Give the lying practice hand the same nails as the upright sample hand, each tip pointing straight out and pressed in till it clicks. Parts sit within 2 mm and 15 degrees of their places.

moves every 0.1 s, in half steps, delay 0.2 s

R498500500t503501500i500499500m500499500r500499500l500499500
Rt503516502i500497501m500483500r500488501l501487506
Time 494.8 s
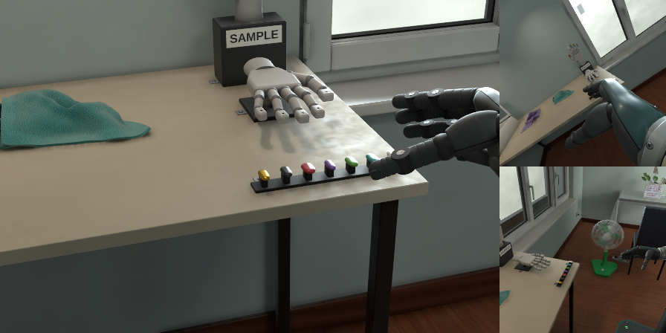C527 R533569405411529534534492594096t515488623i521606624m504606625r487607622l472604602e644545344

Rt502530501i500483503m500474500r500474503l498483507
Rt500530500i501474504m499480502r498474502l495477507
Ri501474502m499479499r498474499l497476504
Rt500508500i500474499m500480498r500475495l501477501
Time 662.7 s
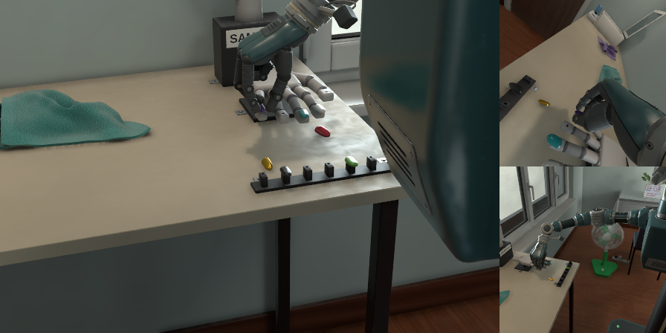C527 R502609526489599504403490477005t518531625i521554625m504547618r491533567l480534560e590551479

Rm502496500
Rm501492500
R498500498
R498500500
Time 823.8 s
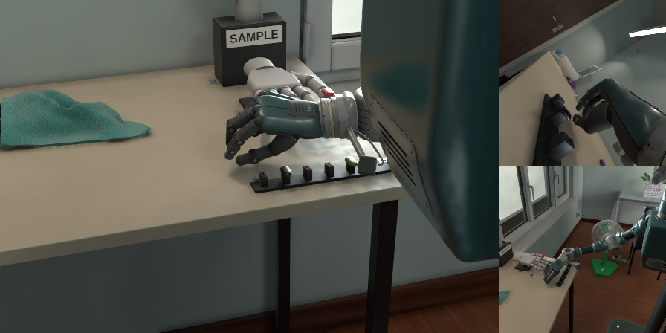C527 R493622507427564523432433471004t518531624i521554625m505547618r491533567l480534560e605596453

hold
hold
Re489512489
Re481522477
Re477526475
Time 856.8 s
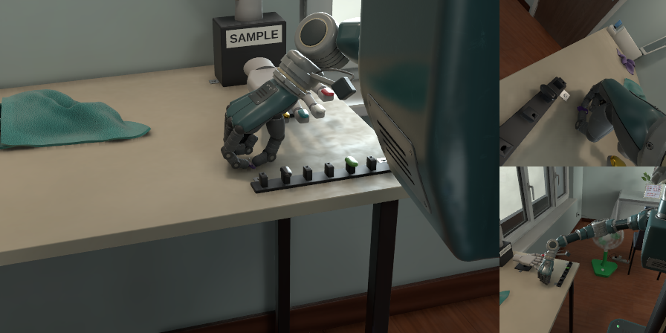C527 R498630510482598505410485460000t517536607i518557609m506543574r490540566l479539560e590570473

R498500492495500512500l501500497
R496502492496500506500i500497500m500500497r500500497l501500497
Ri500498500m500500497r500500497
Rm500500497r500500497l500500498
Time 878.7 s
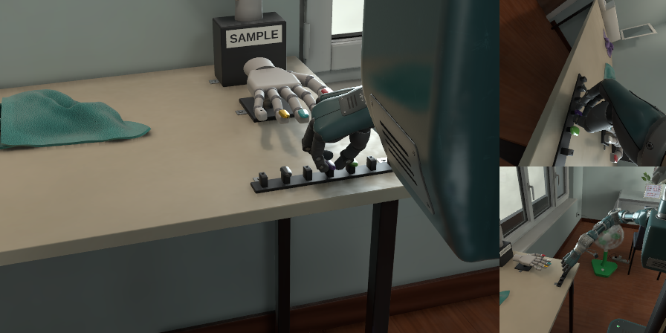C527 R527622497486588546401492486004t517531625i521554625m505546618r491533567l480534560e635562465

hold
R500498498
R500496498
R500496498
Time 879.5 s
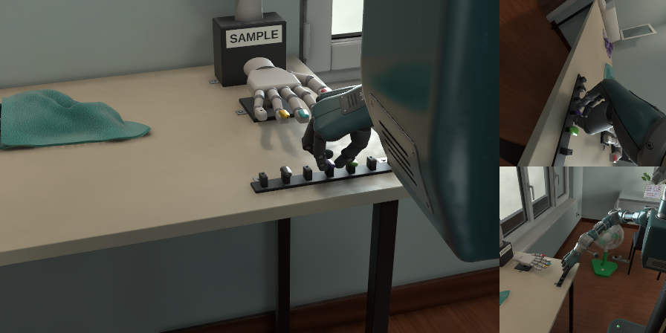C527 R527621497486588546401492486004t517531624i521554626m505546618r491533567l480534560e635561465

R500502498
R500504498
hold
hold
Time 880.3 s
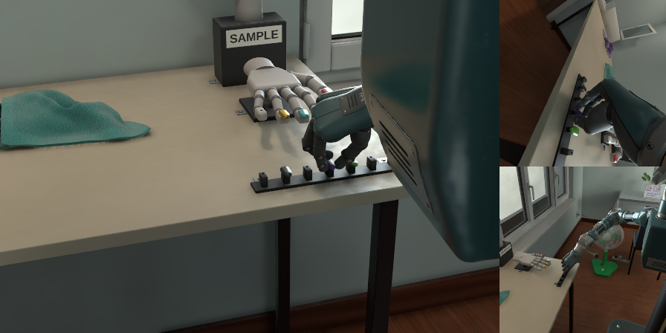C527 R527621497486588546401492486004t517531624i521554626m505546618r491533567l480534560e635562465

Rt501498500i500501500
Rt499502500
Rt498505500
hold
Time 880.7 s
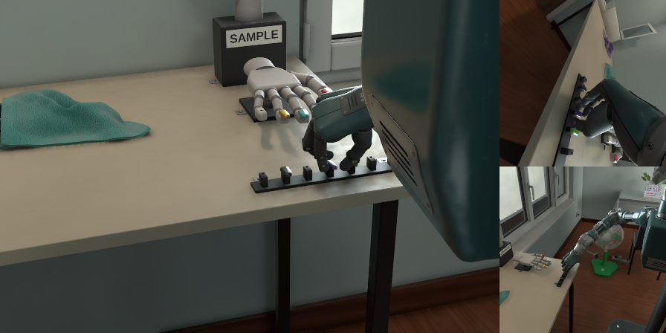C527 R527621497486588546401492486012t520523624i521554626m505546618r491533567l480534560e635562465

Rt499501500i500502499
hold
Rt499499501i500503500
Ri500502500
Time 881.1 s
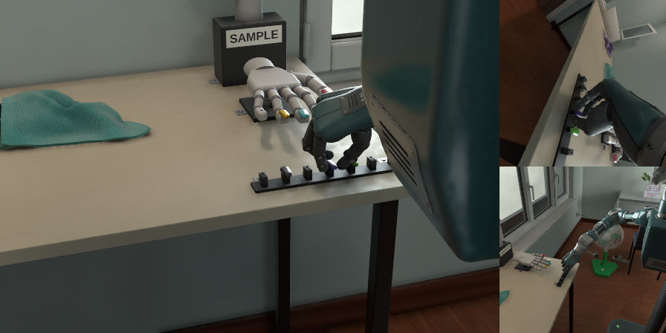C527 R527621497486588546401492486008t518528624i521555626m505546618r491533567l480534560e635562465

hold
Rt500504500i500497500
hold
hold
hold
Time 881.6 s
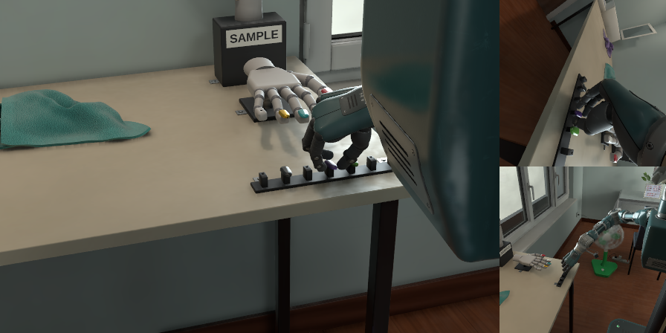C527 R527621497486588546401492486009t518528625i521557626m505546618r491533567l480534560e635562465

Rt499502500i500498499
hold
Rt499503499i500497498
Rt500504498i501497498
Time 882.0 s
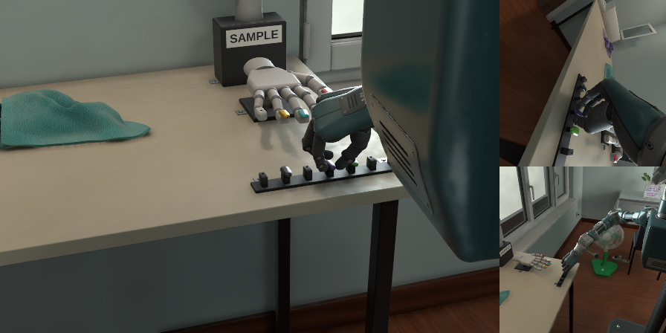C527 R527621497486588546401492486006t518530625i521555626m505546618r491533567l480534560e635562465

hold
Rt501504498i500497499
Rt502504499i499497500
Ri498496500
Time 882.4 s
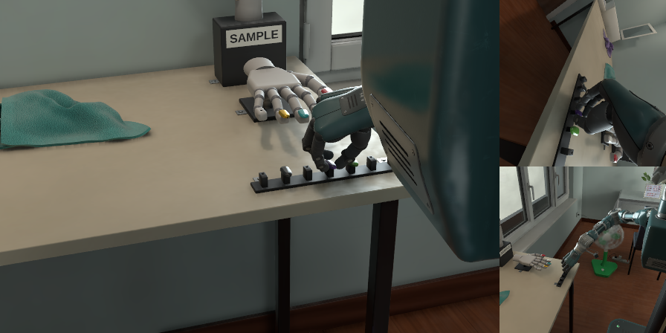C527 R527621497486588546401492486004t517531624i522554624m505546618r491533567l480534560e635562465

hold
hold
hold
R500498498
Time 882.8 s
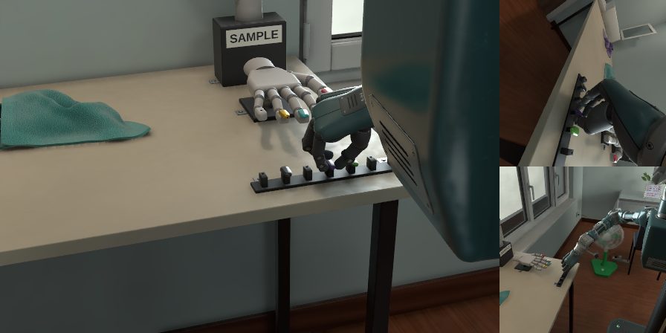C527 R527621497486588546401492486004t518532624i520555626m505546618r491533567l480534560e635562465

R500496498
hold
R498496498
hold
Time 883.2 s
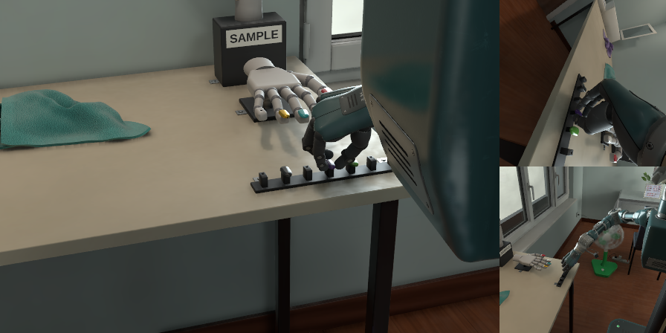C527 R527621497486588546401492486004t518532624i520555626m505546618r491533567l480534560e635561465

hold
hold
hold
R500498498
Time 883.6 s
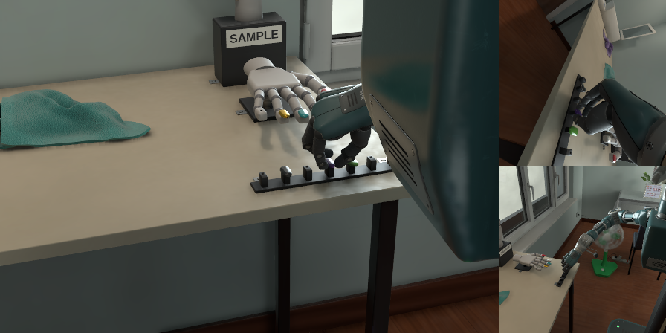C527 R527621497486588546401492486004t518532624i520555626m505546618r491533567l480534560e635561465

hold
R500498496
R500498496
R500498498
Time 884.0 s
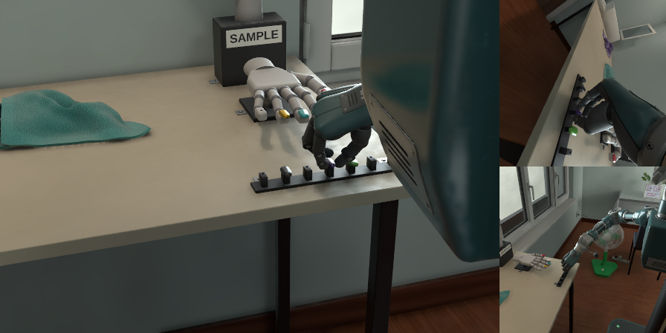C527 R527621497486588546401492486004t518532624i520555626m505546618r491533567l480534560e635561465

hold
hold
R500498498
R500496498
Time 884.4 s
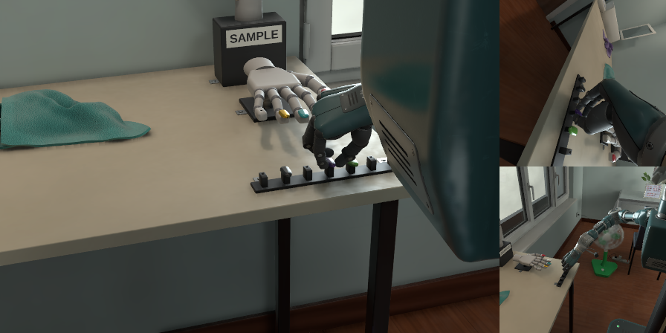C527 R527620497486588546401492486004t518532624i520555626m505546618r491533567l480534560e635561465

R500492498
R498488498
R498480498
R496474500498500498500
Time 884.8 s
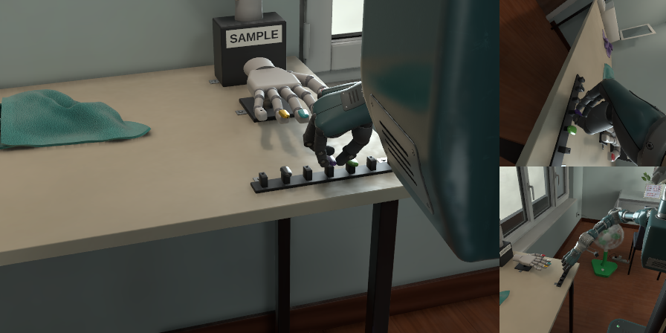C527 R528619497486588546401492486004t518531624i520554626m505546618r491533567l480534560e636561465

R490460508492500498500
R479450521484500499500
R462450544478500499500
R447458561474498499500
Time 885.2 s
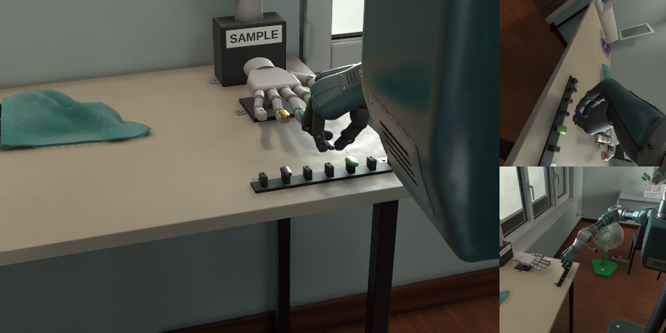C527 R526612499487590542401492487004t518531624i520554626m505546618r491533567l480534560e635557466

R439468569474498497500
R439476567474500499500
R445486559476500499500
R453494552480500499500
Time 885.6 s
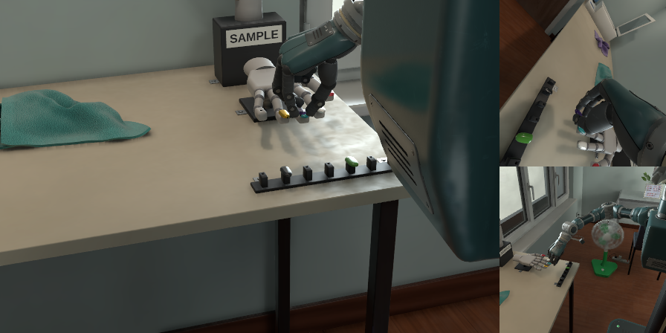C527 R515604512488596525401491488004t518531624i520554626m505546618r491533567l480534560e622549474

R460498544484500501500
R466502536486500501500
R475506525490500501500
R485508515492500498500
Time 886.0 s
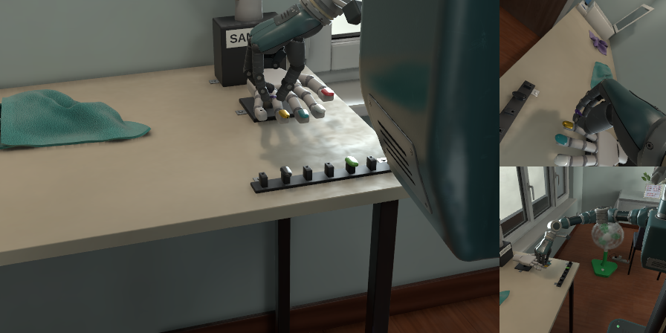C527 R506603522488599511401489489004t518531624i520554626m505546618r491533567l480534560e604552478

R494506506
hold
hold
hold
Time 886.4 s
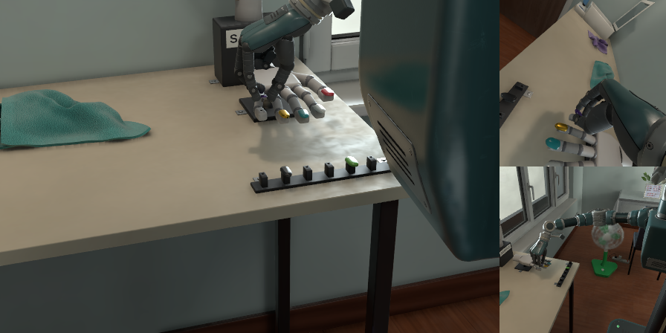C527 R503605526488599505401489489004t518531624i520554626m505546618r491533567l480534560e595554478

R496508500514494507500
R496516500527486513500e522518495
R500518494531484514500
R504514492529484515500
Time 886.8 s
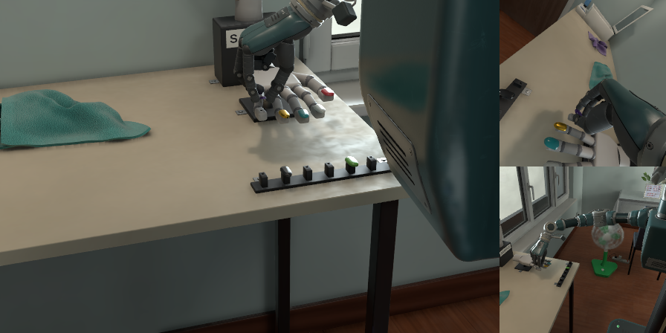C527 R502606527485598511402486485004t518531624i520554626m505546618r491533567l480534560e596555478

R502508494510490507500
R498506498490498497500
R496504500480502493500
R496502500480502493500
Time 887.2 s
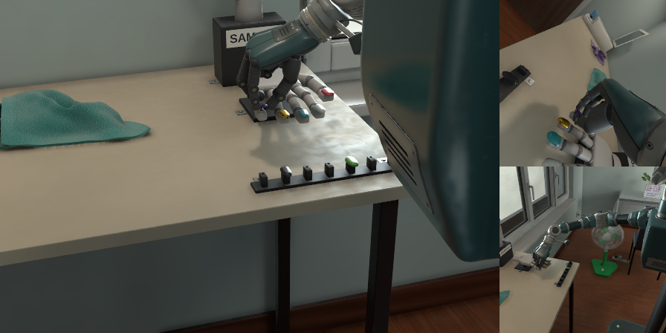C527 R503609527476595522405482475004t518531624i520554626m505546618r491533567l480534560e602559476

R500502500486502493500
R500502498492502494500
hold
R498502496498500498500t498499501i501500499m500500501
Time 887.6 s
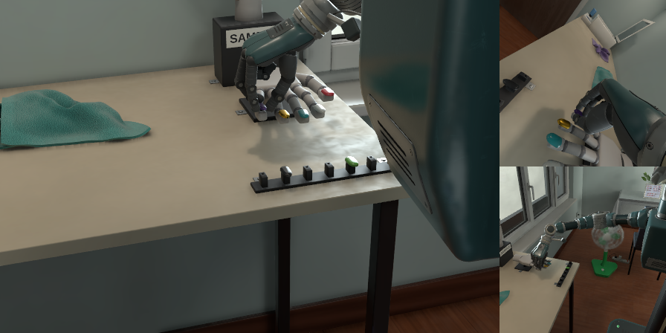C527 R503609527481598510404484478004t518531624i520554626m505546617r491533567l480534560e596558477

Rt497499502i502501499m500500502
Ri503502499m500501503
R500502498t498502501i502500499m500503504
R500504498496498500500t500503499i500499500m499505504
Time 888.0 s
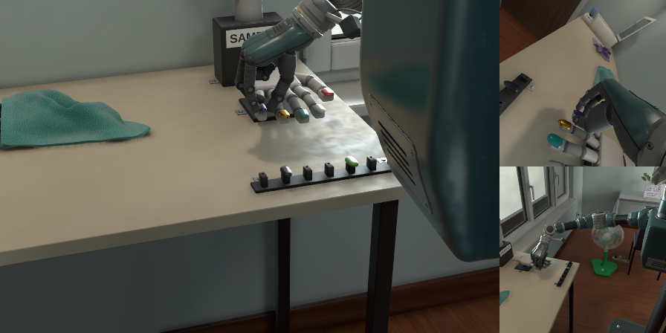C527 R502610526482598508404484478005t517530625i522555625m505545617r491533567l480534560e594558477

R502504500492498500500t501503498i498499501m499507503
R500506500490498501500t503501498m499508502
R498508498490498501500t504499498m499509502
R498508496492498500500t504497499i498498500m500508503
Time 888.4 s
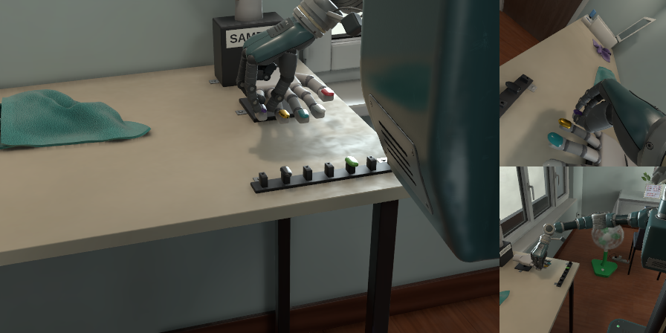C527 R503609526482598506404484478003t516532625i522555625m505545618r491533567l480534560e593558477

R500508496496498498500t503496500m500506504
R498510496496498498500t499499501i499497499m501505506
R498514496t498501501i501497498m501500505
R500516494t497502501i502497498m500498504
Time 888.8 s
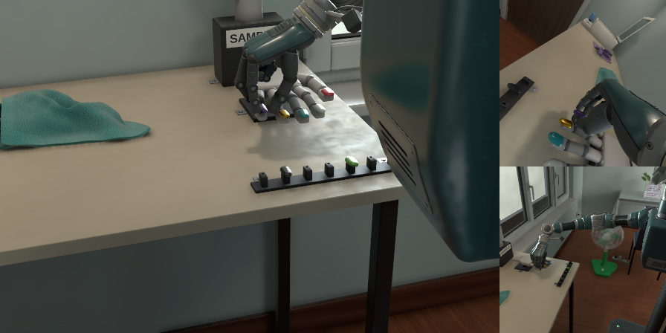C527 R503610527482598500404482477008t521529624i520555626m505548616r491533567l480534560e590559477

R502518494t497504500i502500499m500499504
R502522494t496505500i502502501m499504506
R502522494t495507499i500504502m498510509
R500522494t495507499i499505503m496519512
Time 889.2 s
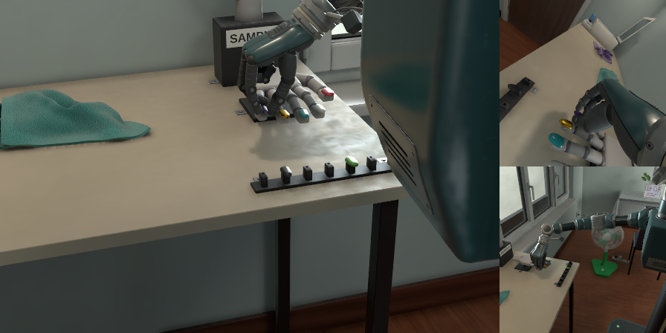C527 R503611526482598499404482477001t518530625i522553624m505540615r491533567l480534560e589559477

R498526496t497506498i499501500m496521512
R498526496t498504498i499498499m497521511
Rt500500499m499522512
Rt501497499i500497499m502523512
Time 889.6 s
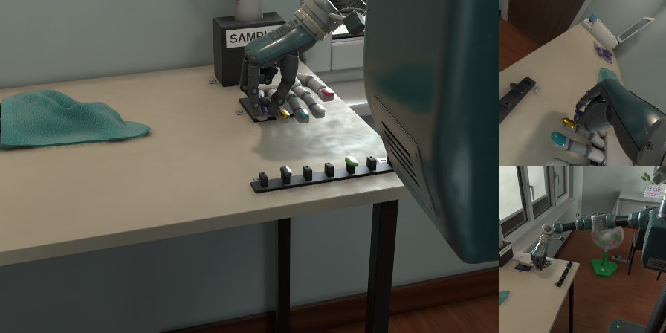C527 R503611526482598499404482478001t516533625i521557627m505540615r491533567l480534560e589559477

Rt502494500i500496498m503522512
Rt503492501i500495498m504522512
R496524492498500496500m502522512
R496524492500500494500t503497501m499522512
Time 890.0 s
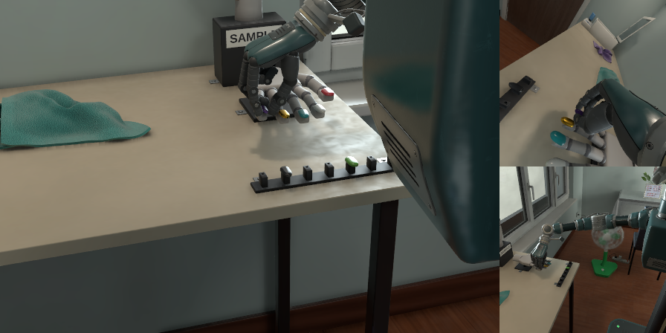C527 R503611526481598500404482478001t518532623i521554625m505542614r491533567l480534560e589559477

R496524492500498492500t503502501i499497500m497522512
R494524494500498492500t503506500i499498500m496522512
Rt501509500i499498500m494521512
R496524494500500496500t498509500
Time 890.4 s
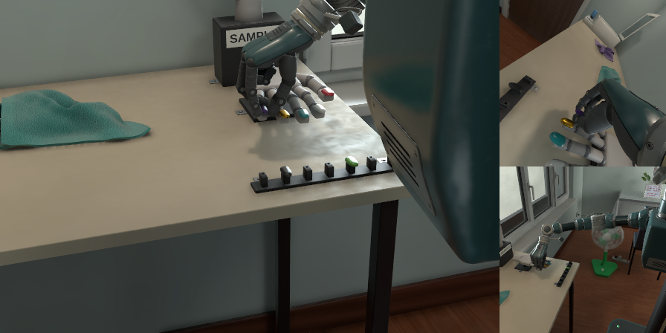C527 R503611526485599500404485478003t520531624i521554626m505544614r491533567l480534560e588559477

Rt495507499i500498499m497514510
R498522496t491502499m500509508
Rt488498499i501498498m501505507
Rt486496498i501498498m501501506
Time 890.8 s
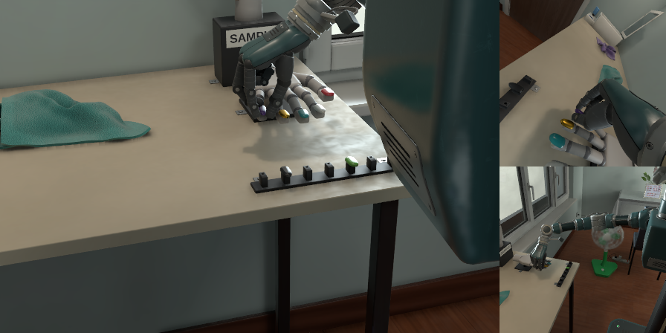C527 R503611526487599501403487478004t521533626i520555626m504547614r491533567l480534560e587558477

Rt485497498i501498498m501498504
Rt486499497m500498504
Rt487503497i500501501m500501505
Rt489507497m500505508
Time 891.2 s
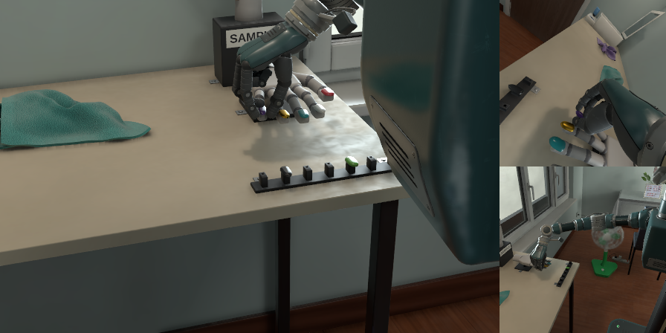C527 R502612525487599500403487477006t516526625i522553624m505542612r491533567l480534560e587558477

Rt492511497m499511510
R504520506500496498500t494514498m497516511
R504520506500490498500t495513498m496520512
R504520506498486500500t497511498i499500501m495521512
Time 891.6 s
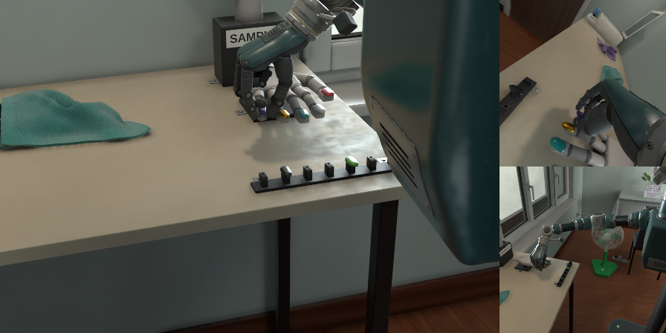C527 R502612525487599500403487477005t515527624i522554625m505541613r491533567l480534560e587558477

R502520506498484500500t498509497m497521512
R500522506500482498500t500508498i498496500m500517511
R498522506500482498500t501506498i498494498m502513510
R498522504498484500500t502505499i499492497m502509508
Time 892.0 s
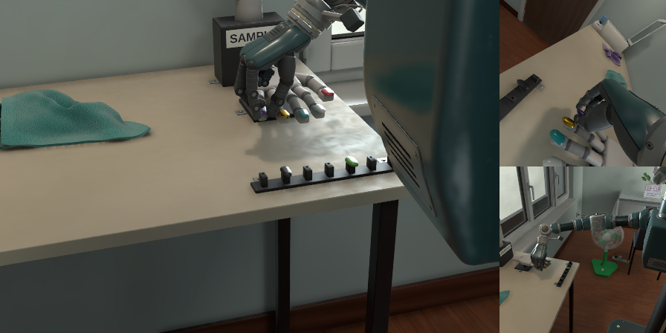C527 R503612525487599499406487467004t516533624i521557627m504547614r491533567l480534560e583558476

R500520502498486500500t501505499m502504506
R500518500500490498500i500494497m500500505
R500518500500496498500m499496503
Rt498505499m499495502
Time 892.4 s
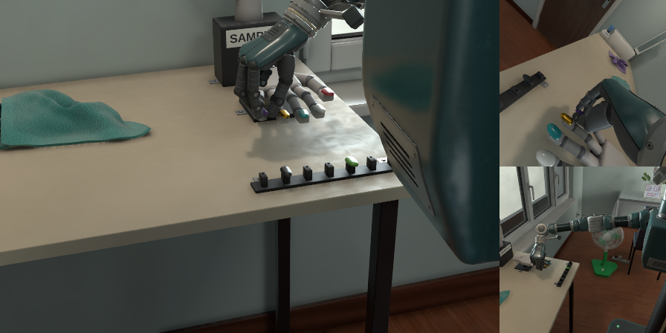C527 R503612526487599498411487457002t520534624i520554626m506547615r491533567l480534560e575556475

Rt496507498m500496503
Rm500499504
Rt498502499i499502498m498503506
Rt496499500i498508500m497509508
